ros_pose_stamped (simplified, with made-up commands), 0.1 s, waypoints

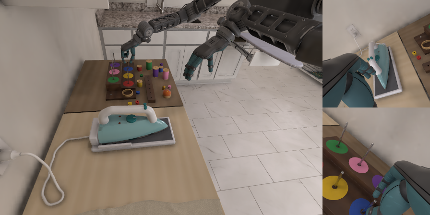R 550 -446 78, 12 1 -99, 99 -9 12, 12, tips 16 27 125, 16 65 126, 7 44 71, -10 41 62. L 395 60 255, 0 0 -100, -100 0 0, 96, tips 15 12 123, 21 -106 124, 4 -106 125, -13 -107 122. Base. Camera 778 494 567, -34 -65 -68, -91 42 6
right_pose: {position: {x: 0.5499, y: -0.4461, z: 0.0783}, orientation: {x: 0.737, y: 0.673, z: 0.045, w: 0.037}}
right_gripper: {position: 0.0118}
right_thumb: {thumb_x: 0.0157, thumb_y: 0.0273, thumb_z: 0.1248}
right_index: {index_x: 0.0162, index_y: 0.0645, index_z: 0.1256}
right_middle: {middle_x: 0.0066, middle_y: 0.0437, middle_z: 0.0709}
right_ring: {ring_x: -0.0100, ring_y: 0.0411, ring_z: 0.0624}
left_pose: {position: {x: 0.3951, y: 0.0602, z: 0.2545}, orientation: {x: 0.705, y: -0.709, z: 0.003, w: 0.001}}
left_gripper: {position: 0.0960}
left_thumb: {thumb_x: 0.0150, thumb_y: 0.0120, thumb_z: 0.1231}
left_index: {index_x: 0.0210, index_y: -0.1057, index_z: 0.1242}
left_middle: {middle_x: 0.0040, middle_y: -0.1063, middle_z: 0.1253}
left_ring: {ring_x: -0.0125, ring_y: -0.1069, ring_z: 0.1216}
base: {forward: 0.0000, left: 0.0000, turn_left: 0.000}

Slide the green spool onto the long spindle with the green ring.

right_pose: {position: {x: 0.5499, y: -0.4473, z: 0.0922}, orientation: {x: 0.737, y: 0.673, z: 0.045, w: 0.037}}
right_gripper: {position: 0.0190}
right_thumb: {thumb_x: 0.0157, thumb_y: 0.0233, thumb_z: 0.1247}
right_index: {index_x: 0.0159, index_y: 0.0708, index_z: 0.1259}
right_middle: {middle_x: 0.0066, middle_y: 0.0437, middle_z: 0.0726}
right_ring: {ring_x: -0.0100, ring_y: 0.0404, ring_z: 0.0654}
left_pose: {position: {x: 0.3951, y: 0.0602, z: 0.2545}, orientation: {x: 0.707, y: -0.707, z: 0.000, w: 0.000}}
base: {forward: 0.0000, left: 0.0000, turn_left: 0.001}
